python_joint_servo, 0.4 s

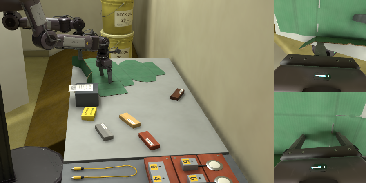R joints 11 0 -19 68 -6 -73 24, 498 -107 16, 10 0 -99, 0 -100 0, 110. L joints -1 1 -25 92 15 -89 4, 418 87 79, 3 0 -100, -11 -99 0, 0. Torso joints 903. Base. Camera -216 -1753 776, 44 79 -43, 88 -48 3
right.servo_j([0.193, 0.001, -0.327, 1.192, -0.102, -1.274, 0.423])
right.gripper.move(0.110)
left.servo_j([-0.023, 0.020, -0.443, 1.610, 0.268, -1.557, 0.064])
left.gripper.move(0.000)
torso.move(0.903)
base.move(0.000, 0.000, 0.000)

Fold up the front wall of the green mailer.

right.servo_j([0.196, -0.001, -0.334, 1.145, -0.103, -1.244, 0.419])
left.servo_j([-0.068, 0.039, -0.455, 1.659, 0.275, -1.579, 0.070])
torso.move(0.902)
